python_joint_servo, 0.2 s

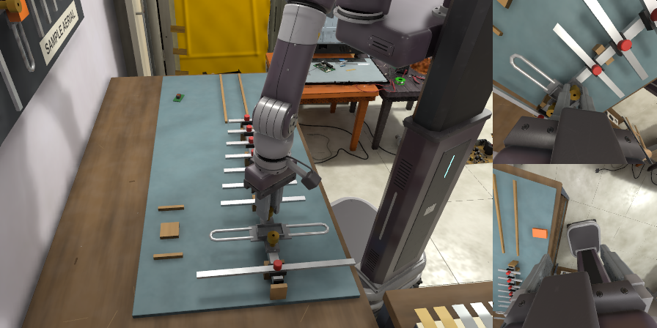R joints -42 36 2 113 0 29 42, 343 67 260, 0 0 -100, 0 -100 0, 94. L joints 119 61 23 66 0 31 -111, -163 602 92, 0 0 -100, 14 -99 0, 20. Torso joints 829. Base. Camera -613 948 667, 65 -42 -63, -53 -85 2
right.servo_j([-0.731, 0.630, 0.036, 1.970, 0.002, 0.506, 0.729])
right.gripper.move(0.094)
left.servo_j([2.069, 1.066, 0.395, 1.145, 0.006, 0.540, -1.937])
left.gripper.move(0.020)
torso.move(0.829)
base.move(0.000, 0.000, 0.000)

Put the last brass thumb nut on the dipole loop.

left.servo_j([2.069, 1.064, 0.397, 1.143, -0.001, 0.542, -2.455])
left.gripper.move(0.000)
